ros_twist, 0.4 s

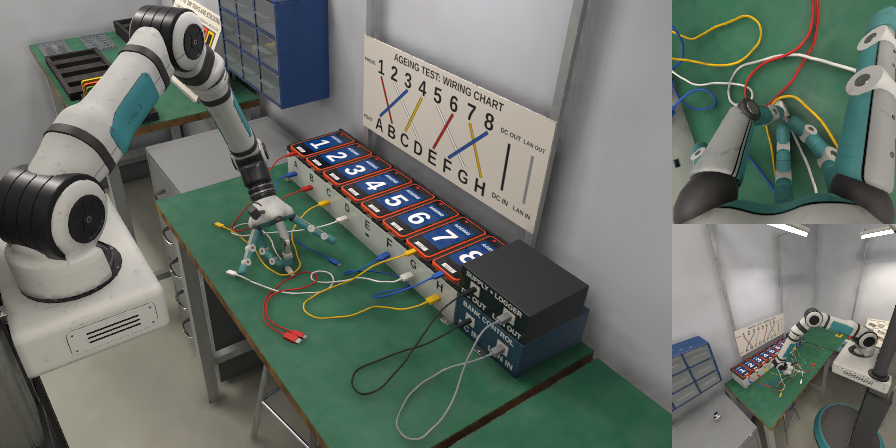R 495 179 18, -2 -64 -76, 3 76 -64, 10, tips 0 -13 145, 109 -36 133, 8 9 145, -8 10 144, -109 -35 132. Base. Camera 29 -805 861, 43 70 -57, 85 -53 -1

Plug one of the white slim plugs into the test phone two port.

twist: {linear: {x: 0.001, y: 0.005, z: -0.007}, angular: {x: 0.00, y: 0.00, z: 0.00}}
gripper: {position: 0.003}
thumb: {thumb_x: 0.000, thumb_y: 0.006, thumb_z: -0.003}
index: {index_x: -0.017, index_y: 0.006, index_z: 0.013}
middle: {middle_x: -0.002, middle_y: -0.003, middle_z: -0.002}
ring: {ring_x: 0.002, ring_y: -0.004, ring_z: -0.001}
little: {little_x: 0.021, little_y: 0.007, little_z: 0.014}
cmd_vel: {linear: {x: 0.000, y: 0.000}, angular: {z: 0.000}}
